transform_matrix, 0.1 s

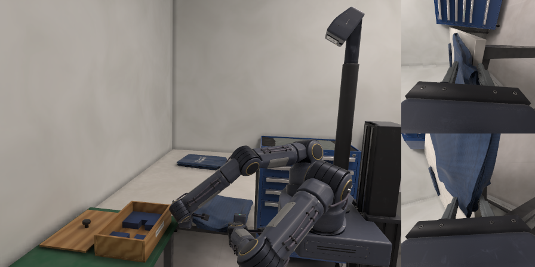R 550 -89 24, 0 -87 -50, 0 50 -87, 46. L 329 -72 21, 0 -96 -27, 0 27 -96, 44. Base. Camera 290 1136 614, 18 -97 -17, -98 -18 2
right matrix: -1.000 0.001 -0.001 0.550 0.001 0.497 -0.867 -0.089 0.000 -0.867 -0.497 0.024; gripper: 0.046
left matrix: -1.000 0.003 0.001 0.329 0.000 0.267 -0.964 -0.072 -0.003 -0.964 -0.267 0.021; gripper: 0.044
base: 0.000 0.000 0.000

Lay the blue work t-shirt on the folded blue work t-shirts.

right matrix: -1.000 0.001 -0.001 0.550 0.001 0.497 -0.868 -0.087 -0.001 -0.868 -0.497 0.026; gripper: 0.043
left matrix: -1.000 -0.004 -0.001 0.329 0.000 0.272 -0.962 -0.070 0.004 -0.962 -0.272 0.022; gripper: 0.039
